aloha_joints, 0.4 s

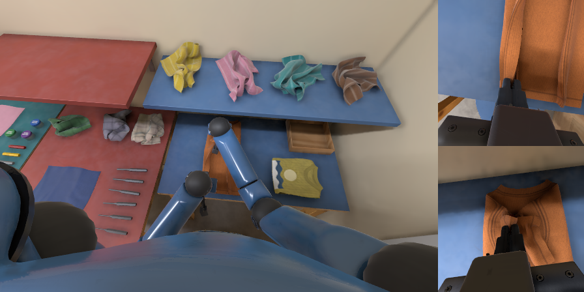R joints -33 22 84 -16 -75 28, 609 58 852, 55 5 -83, 9 -100 0, 4. L joints -34 -18 131 -10 -98 32, 343 87 835, 31 0 -95, 1 -100 0, 4. Torso joints 651. Base. Camera 98 8 1561, 51 6 -86, 11 -99 0
[-0.589, -0.306, 2.279, -0.175, -1.707, 0.551, 0.05, -0.575, 0.376, 1.458, -0.272, -1.313, 0.481, 0.04, 0.651, 0.000, 0.000, 0.000]

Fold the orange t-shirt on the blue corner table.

[-0.607, -0.302, 2.254, -0.178, -1.690, 0.571, 0.06, -0.558, 0.354, 1.444, -0.267, -1.274, 0.473, 0.01, 0.651, 0.000, 0.000, 0.000]
